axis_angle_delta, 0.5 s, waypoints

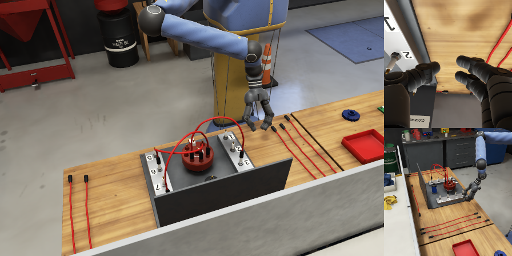R 755 -285 116, 51 -6 -86, 8 100 -2, 27, tips 0 -25 176, 15 24 178, -15 24 178. Base. Camera 1612 -833 1003, -72 19 -67, 29 95 -4

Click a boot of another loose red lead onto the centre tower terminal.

position: -6.5 13.1 -3.3; rotation: 0.07 0.99 0.14 31.1; gripper: 2.6; thumb: 0.0 0.0 0.0; index: 0.0 0.0 0.0; middle: 0.0 0.0 0.0
base: 0.0 0.0 0.0
